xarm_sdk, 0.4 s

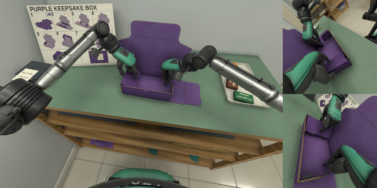R 536 -94 46, 10 -1 -99, 69 72 6, 0, tips 13 42 124, 16 52 126, 6 45 62, -10 43 56, -22 42 50. L 547 95 55, 0 7 -100, 14 99 7, 20, tips 16 -31 123, 15 -86 126, 7 -44 71, -10 -41 63, -22 -40 57. Base. Head 3 47. Camera 118 4 470, 61 3 -79, 5 -100 0
right.set_servo_cartesian([536.3, -94.1, 45.7, 176.5, 4.7, 136.1])
right.set_gripper_position(0)
right.move_thumb(13.1, 41.6, 123.9)
right.move_index(16.4, 52.5, 125.9)
right.move_middle(6.4, 44.6, 62.4)
right.move_ring(-10.3, 43.1, 55.7)
right.move_little(-22.0, 41.9, 50.4)
left.set_servo_cartesian([546.7, 95.1, 54.8, 176.2, -0.3, 172.2])
left.set_gripper_position(173)
left.move_thumb(15.8, -30.6, 123.3)
left.move_index(15.3, -86.3, 125.6)
left.move_middle(6.7, -43.9, 70.7)
left.move_ring(-9.6, -40.6, 62.7)
left.move_little(-21.6, -39.6, 56.6)
base.move(0.0, 0.0, 0.0)
head.move(2.9, 47.1)

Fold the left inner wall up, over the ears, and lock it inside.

right.set_servo_cartesian([537.5, -94.2, 42.7, 176.8, 4.7, 136.2])
right.move_thumb(19.9, 71.7, 108.9)
right.move_index(22.8, 22.6, 110.0)
right.move_ring(-10.4, 43.3, 55.6)
right.move_little(-21.4, 41.5, 50.7)
left.set_servo_cartesian([548.3, 94.9, 54.0, 176.1, -0.3, 172.2])
left.set_gripper_position(35)
left.move_thumb(14.9, -35.8, 122.6)
left.move_index(15.2, -80.6, 125.6)
left.move_middle(6.6, -43.9, 70.6)
left.move_ring(-9.7, -40.6, 63.3)
left.move_little(-21.3, -39.6, 56.5)
head.move(3.0, 47.1)
